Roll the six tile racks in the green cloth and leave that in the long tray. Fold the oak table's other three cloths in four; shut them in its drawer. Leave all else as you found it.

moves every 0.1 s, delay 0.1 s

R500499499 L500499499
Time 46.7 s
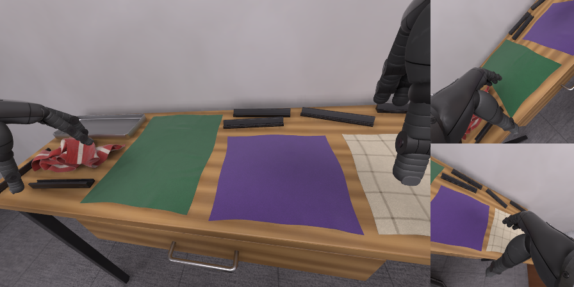C539 R536530285500600500547500588096t515488623i521606624m504606625r487607622l472604602e591499223 L423546307500600500453500412096t515512623i521394624m504394625r487393622l472396602e366555261 E529523

E491500
E467501
R501499498 E434503
L501498498 E400505
E374506
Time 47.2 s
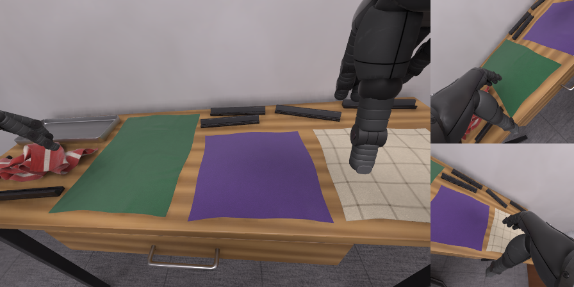C541 R523529292500600500528500596096t515488623i521606624m504606625r487607622l472604602e590499242 L408545290500600500472500404096t515512623i521394624m504394625r487393622l472396602e361554233 E517523

E362506
E365506
E383505
E414504
hold
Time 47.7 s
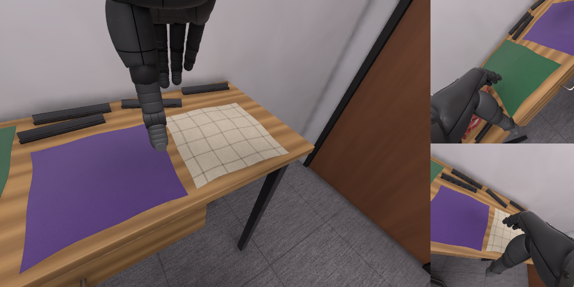C542 R482529294500600500470500595096t515488623i521606624m504606625r487607622l472604602e565498289 L387545229500600500530500405096t515512623i521394624m504394625r487393622l472396602e379554156 E482525

hold
hold
hold
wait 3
E504499
E519498
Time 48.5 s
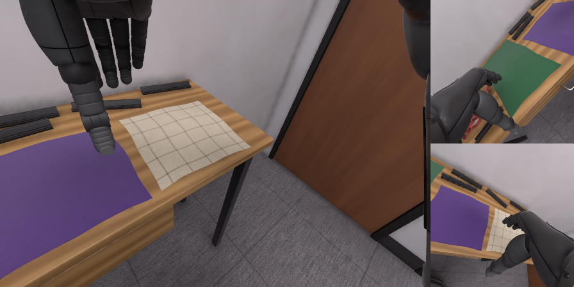C542 R474529291500600500459500591096t515488623i521606624m504606625r487607622l472604602e557498296 L387545216500600500541500409096t515512623i521394624m504394625r487393622l472396602e388554143 E475525

E545496
E576494
E607492
E633490
E653489
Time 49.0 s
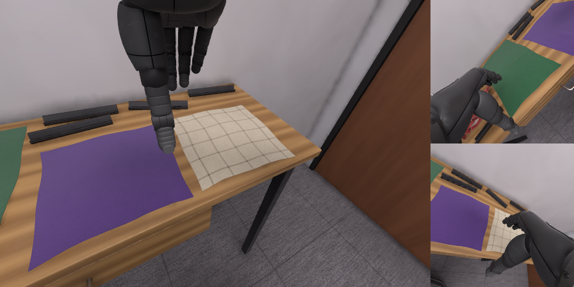C542 R496529296500600500490500599096t515488623i521606624m504606625r487607622l472604602e577498275 L390545251500600500510500401096t515512623i521394624m504394625r487393622l472396602e368554181 E494524

E664488
E666487
E660487
E645489
E622491
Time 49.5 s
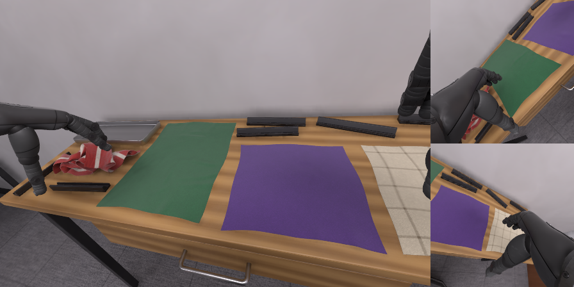C535 R544532279500600500559500581096t515488623i521606624m504606625r487607622l472604602e590501210 L435548317500600500441500419096t515512623i521394624m504394625r487393622l472396602e372557280 E538520

E593493
E559495
hold
hold
hold
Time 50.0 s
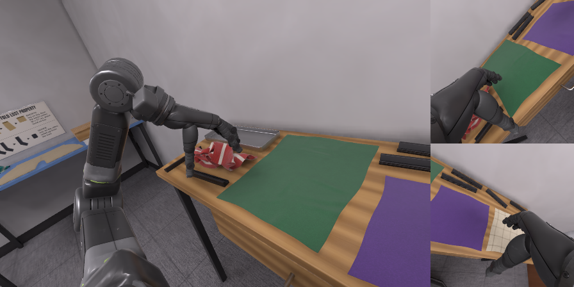C525 R563536251500600500590500543096t515488623i521606624m504606625r487607622l472604602e571505169 L485551337500600500410500457096t515512623i521394624m504394625r487393622l472396602e412560334 E566518

hold
hold
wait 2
R499496499 L499496499
R498491498e501497503 L498491498e503498503
R497484498501500499500e501492503 L498484498501500499500e504492504
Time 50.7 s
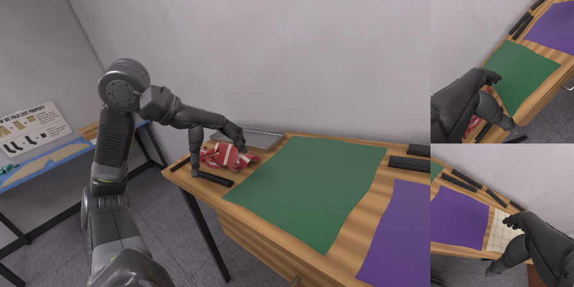C525 R564535251500600500590500543096t515488623i521606624m504606625r487607622l472604602e570505168 L486551337500600500410500457096t515512623i521394624m504394625r487393622l472396602e413561334 E566518

R497478497e500486502 L498478497e502484503
R497473497e497481501 L498474497e500478502
R498469498e495479502 L498470498e502474503
R499471499e495479502 L500470499500500500500e502474503
R500473499e494478501 L500472499e499474501
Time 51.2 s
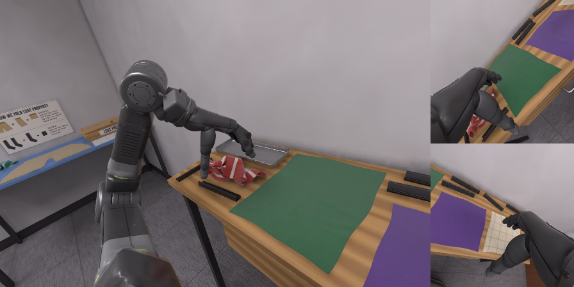C523 R572537254501600501591499542096t515488623i521606624m504606625r487607622l472604602e578511173 L496553341501600500409501458096t515512623i521394624m504394625r487393622l472396602e426565342 E566518

R501475499e494478499 L500474499e496474499
R500477498e494479499 L500477498e495476498
R500479498e495480499 L500478499e495477498
R500478499e494479499 L500477499e495476498
R501478499e495479499 L500477499e495476498
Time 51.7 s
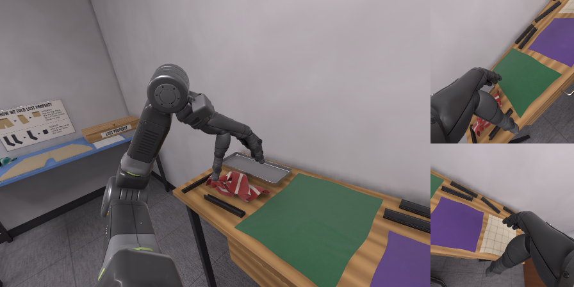C522 R581540258501600501591499541096t515488623i521606624m504606625r487607622l472604602e584515175 L505556345501600500409501459096t515512623i521394624m504394625r487393622l472396602e433567346 E566518

R500478499e495479500 L501477499e496475498
R500477499e495478499 L501476499e496475498
R501475499e494477500 L501474499e496473498
R501476499e494478500 L500475499e496474498
R501479499e495480500 L501478499e497477499
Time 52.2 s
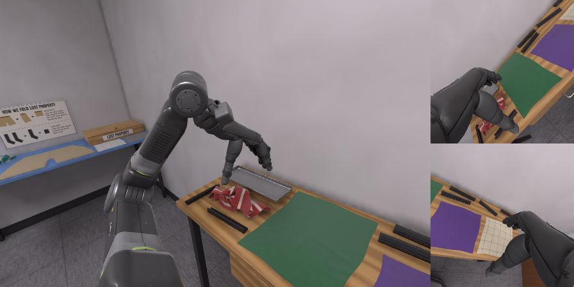C521 R589542261501600501591499541096t515488623i521606624m504606625r487607622l472604602e588518178 L514558348501600500409501459096t515512623i521394624m504394625r487393622l472396602e440567349 E566518

R501481499e496482501 L501480499e497479499
R502481500e497482501 L501480499e498479499
R502479499e497481501 L501478499e498477499
R501478499e497480501 L501478499500500500500e498476499
R501479499e497480501 L501479499e498477499
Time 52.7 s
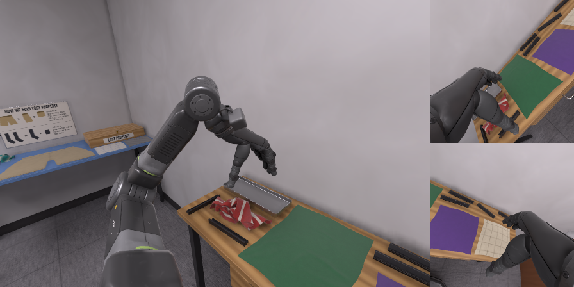C520 R595544263501600501591499541096t515488623i521606624m504606625r487607622l472604602e592521180 L519560351501600500409501459096t515512623i521394624m504394625r487393622l472396602e444568351 E566518

R501484499e499482501 L501484499e497481499
R502491500499500501500e500488501 L502489500500500500500e499488499
Re501496502 Le501495500
L501499499500500501500
hold
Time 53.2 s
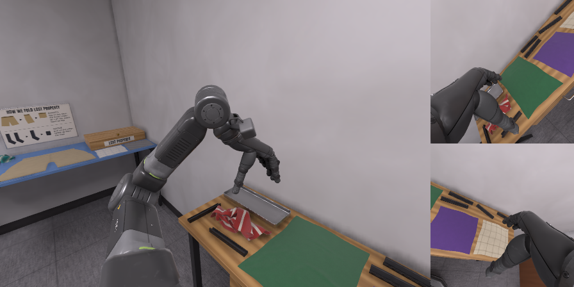C519 R598547265500600500591501541096t515488623i521606624m504606625r487607622l472604602e595523181 L523563352500600500409500459096t515512623i521394624m504394625r487393622l472396602e447570352 E566518

hold
hold
R500498498
B504502505
B514508519
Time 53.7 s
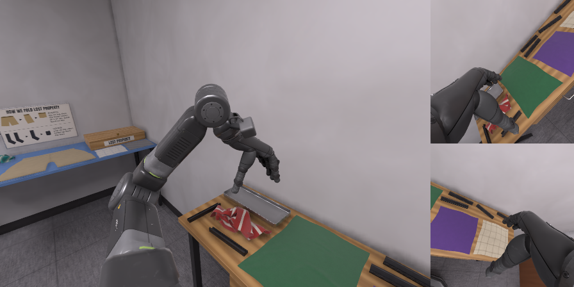C519 R598547265500600500591500541096t515488623i521606624m504606625r487607622l472604602e595523181 L522563352500600500409500459096t515512623i521394624m504394625r487393622l472396602e447570352 E566518

B527517538
B538525553
B545530563
B547531565
B543528561
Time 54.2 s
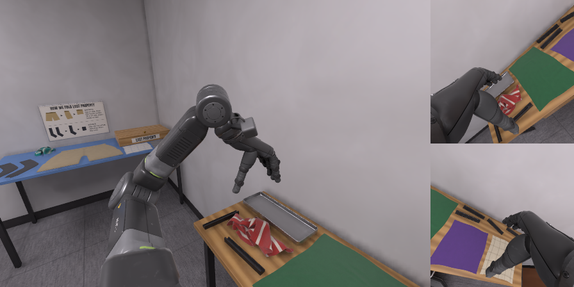C519 R598547265499600500591501541096t515488623i521606624m504606625r487607622l472604602e594523182 L523563353499600500409499459096t515512623i521394624m504394625r487393622l472396602e446569352 E566518

B534522549
B523515533
B510507515
hold
R500499496501500500500
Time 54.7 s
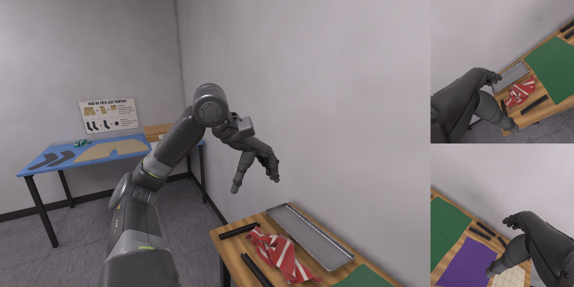C519 R597547264500600499591500541096t515488623i521606624m504606625r487607622l472604602e594523179 L522563351500600500409500459096t515512623i521394624m504394625r487393622l472396602e446569351 E566518

hold
R502501503
hold
hold
hold
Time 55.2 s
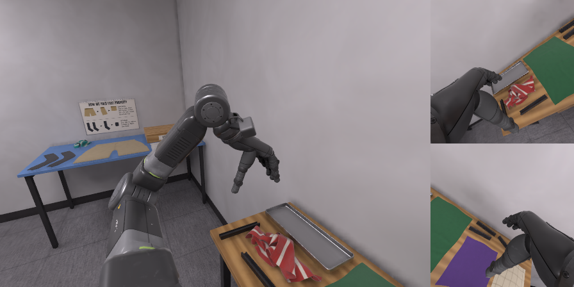C519 R598547265500600500591500541096t515488623i521606624m504606625r487607622l472604602e595523181 L522563352500600500409500459096t515512623i521394624m504394625r487393622l472396602e446570352 E566518

hold
R500499498 E498501
L500499499 E484508
E458521
E424537
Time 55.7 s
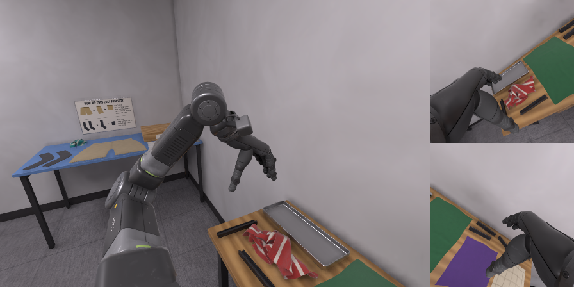C520 R597547268500600500590500543096t515488623i521606624m504606625r487607622l472604602e596523185 L519563353500600500410500456096t515512623i521394624m504394625r487393622l472396602e443569351 E564519

E392552
E367564
E353571
E351572
E363567
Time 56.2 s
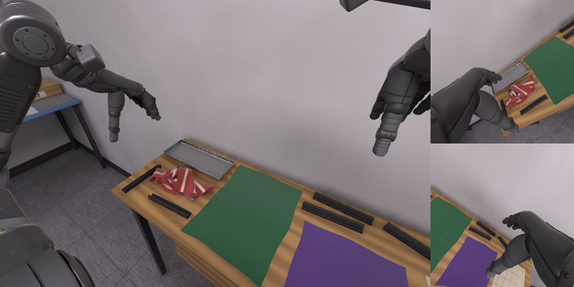C540 R548538322500600500542500591096t515488623i521606624m504606625r487607622l472604602e600514257 L434554338500600500458500409096t515512623i521394624m504394625r487393622l472396602e377561288 E525538

E385556
E418540
hold
hold
hold
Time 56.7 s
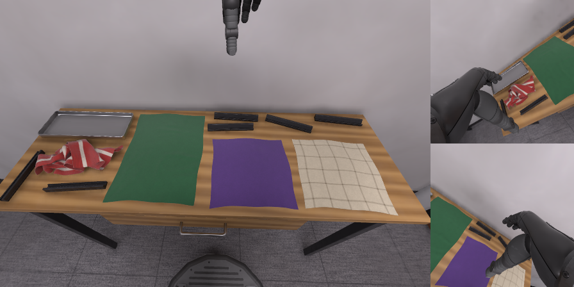C552 R504534336500600500501500600096t515488623i521606624m504606625r487607622l472604602e579510298 L393550303500600500500500400096t515512623i521394624m504394625r487393622l472396602e362556234 E500550

hold
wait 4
R500500499499500501500
R497502498498500504500
R493505497496501508500e502503501
R489507496494502512500e504504501
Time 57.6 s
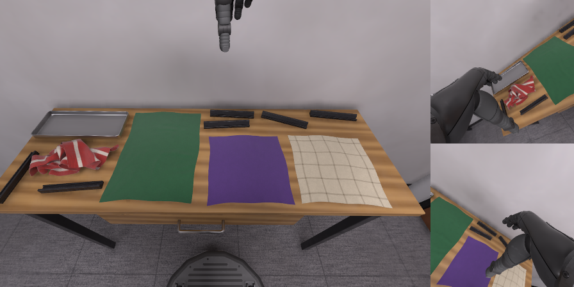C552 R502534335497600498500502600096t515488623i521606624m504606625r487607622l472604602e579511300 L393550302500600500500500400096t515512623i521394624m504394625r487393622l472396602e362556233 E500550

R485509494492503515500e505504501
R482509492489503519500e505506502
R478509490486505523500e507508502
R476506488483507526500e509510502
R473503485480509529500e510511502
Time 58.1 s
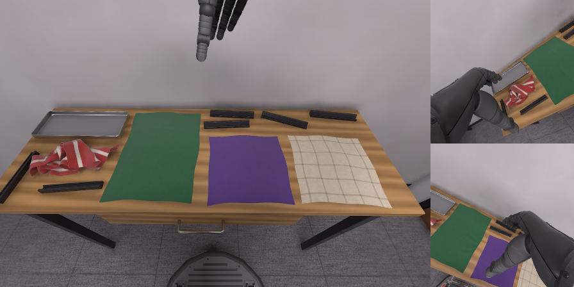C552 R492538331468593483503519598096t515488623i521606624m504606625r487607622l472604602e582514300 L393550302500600500500500400096t515512623i521394624m504394625r487393622l472396602e362556233 E500550

R472499484475511532500e512513502
R472495484471513533500e512514502
R474488486466516535500e512515502
R476481489462518536500e514516501
R480474494457520537500e515518501
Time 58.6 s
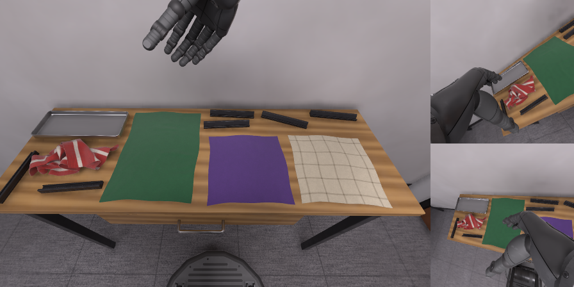C552 R476534323421548461500563578096t515488623i521606624m504606625r487607622l472604602e588520301 L393550302500600500500500400096t515512623i521394624m504394625r487393622l472396602e362556233 E500550

R486470501452522538500e516519500
R493467511447523537500e516518499
R502466522442524537500e516518498
R510468532438524538500e515519498
R520475542436524537500
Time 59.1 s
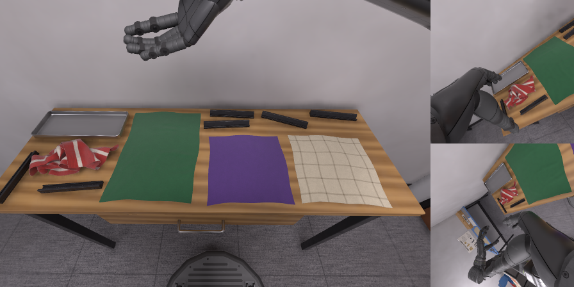C552 R471517328406467492466594511096t515488623i521606624m504606625r487607622l472604602e595529300 L393550302500600500500500400096t515512623i521394624m504394625r487393622l472396602e362556233 E500550

R529483551434524538500
R538495558433524538500
R545509561433524539500
R552523562433524540500
R557537558435524541500
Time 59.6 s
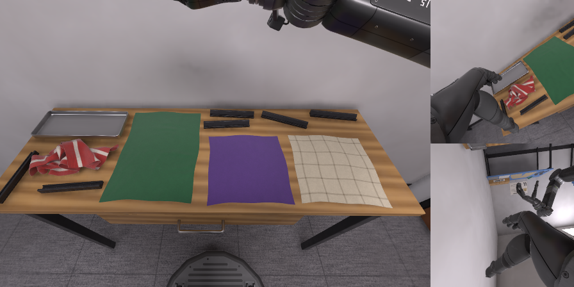C552 R488513358450457575414529459096t515488623i521606624m504606625r487607622l472604602e603538298 L393550302500600500500500400096t515512623i521394624m504394625r487393622l472396602e362556232 E500550

R560551552437526541500e515520492
R562561543440528540500e514516491
R562567532445529539500e514514490
R562573521448531538500e513515490
R559576510452533535500e513515490
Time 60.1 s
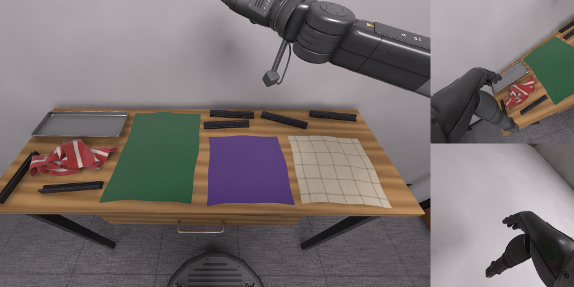C552 R518543380496534594416447515096t515488623i521606624m504606625r487607622l472604602e610547293 L393550302500600500500500400096t515512623i521394624m504394625r487393622l472396602e362557232 E500550

R555574498456534531500e512512490
R552573489460534527500e510511491
R549567482465534524500e510509490
R544561476468533520500e510509490
R539554472472531516500e506508493
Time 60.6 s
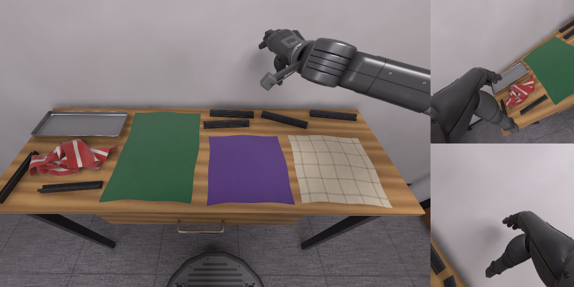C552 R544580375506587549473454585096t515488623i521606624m504606625r487607622l472604602e615552288 L393550302500600500500500400096t515512623i521394624m504394625r487393622l472396602e362556232 E500550

R534547470475528513500e506507493
R530539471479526509500e505505494
R525532473482522507500
R520526475485519505500
R516520479488515504500
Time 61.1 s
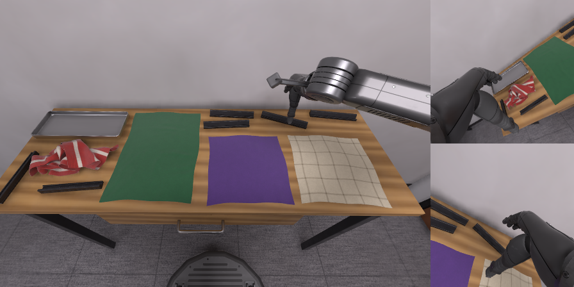C552 R558601360502599512520488597096t515488623i521606624m504606625r487607622l472604602e618556285 L393550302500600500500500400096t515512623i521394624m504394625r487393622l472396602e362557233 E500550

R512513484491511502500
R508508489494507501500
R504504494497504500500
hold
hold
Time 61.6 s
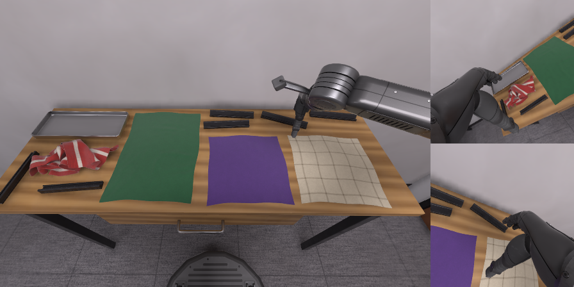C552 R562607354500600500535500594096t515488623i521606624m504606625r487607622l472604602e619557284 L393550302500600500500500400096t515512623i521394624m504394625r487393622l472396602e362557233 E500550

hold
hold
hold
R502499500
hold
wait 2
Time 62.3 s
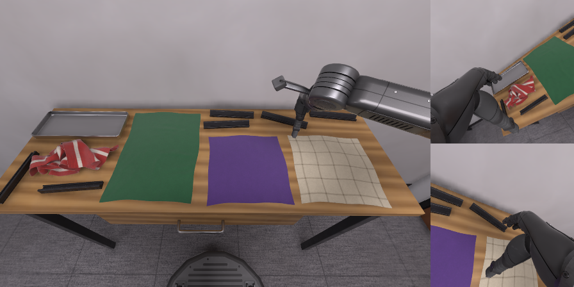C552 R563607354500600500535500594096t515488623i521606624m504606625r487607622l472604602e619557284 L393550302500600500500500400096t515512623i521394624m504394625r487393622l472396602e362557233 E500550

R502503509t500502501i500498501m500497500r500497500l500498501
R504506519t500508501i500492501m500492500r500492500l500494503
R505511531499500500500t500511501i500489501m500488500r500488500l500492504
R506514538t500512500i500487500m500488500r500488500e485504516
R507516540500501500500t500512500i500489500m500488500r500488500l501495502e483503518
R507515538t500513500i500489500m500488500r500488500l501493503
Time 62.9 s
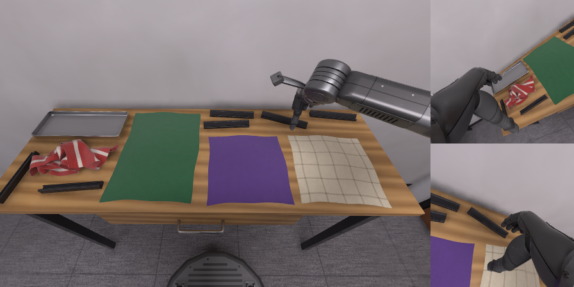C552 R564611364500600499535501594079t515499624i521593626m504594625r488594622l472597606e615558288 L393550302500600500500500400096t515512623i521394624m504394625r487393622l472396602e362557233 E500550

R506515532t500514500i500488500m500488500r500488500l500488503
R505514527t500502500i500500499m500500499r500495500l500490502
R504515520t500512499i500495500m500498500r500495500l500491500
R503514515t499500500i500497500m500497500r500498500l500500499
R503514511t500503500i500495500r500496500l500497500
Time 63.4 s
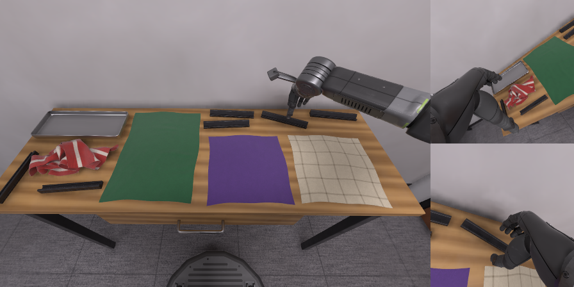C552 R566618379500600499535501594054t515514624i521582625m504584625r488580622l473582609e608561294 L393549302500600500500500400096t515512623i521394624m504394625r487393622l472396602e362556232 E500550

R503514508i500497500m500495500r500498500l500497500
R503514506t501513498i500493499m500497499
R501513506t502529493i500485498m500494499
R501513505t500498500i500501500m500499500
R501513503i500506501
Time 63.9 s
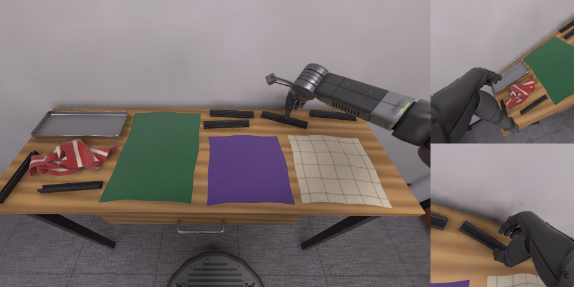C552 R567625384500600500535500594022t516535621i521568624m504575624r488577622l473579609e604565297 L393550302500600500500500400096t515512623i521394624m504394625r487393622l472396602e362556232 E500550

R502510502t499483503m500502501
R501507501
hold
hold
hold
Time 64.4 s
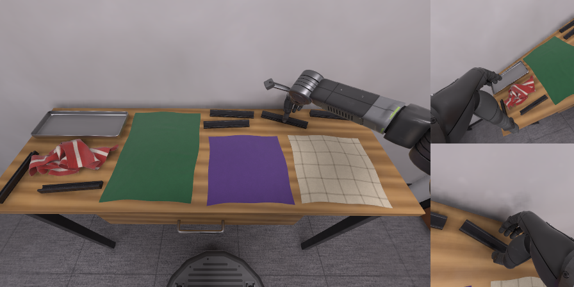C553 R567629384500600500535500594044t515518624i521576625m504576625r488577622l473579609e603566297 L393550302500600500500500400096t515512623i521394624m504394625r487393622l472396602e362556232 E500550

hold
hold
R501499499
R501499498
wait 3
R501500500
R501502500
